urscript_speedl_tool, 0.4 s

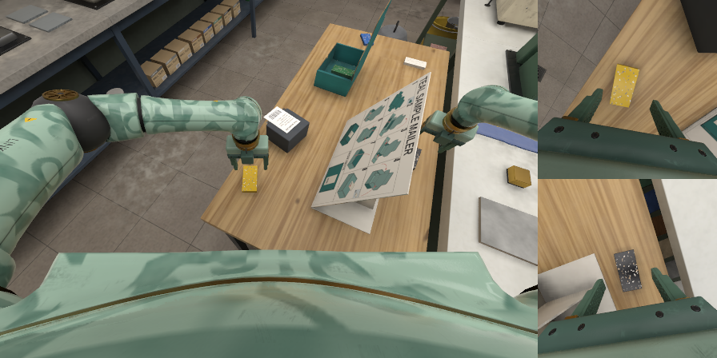R 525 534 419, 13 97 22, 84 1 -55, 80. L -58 543 337, 0 100 0, 100 0 1, 83. Base. Head 0 62. Camera 1477, 0 88 47, 100 0 0

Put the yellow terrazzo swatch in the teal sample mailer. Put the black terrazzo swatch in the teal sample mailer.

speedl(in_tool([-0.003, -0.002, 0.016, 0.00, 0.00, 0.00]), a=5) # right
rq_move(69) # right
speedl(in_tool([0.000, 0.000, 0.000, 0.00, 0.00, 0.00]), a=5) # left
rq_move(63) # left
set_base([0.000, 0.000, 0.000])
set_head([0.00, 0.00])
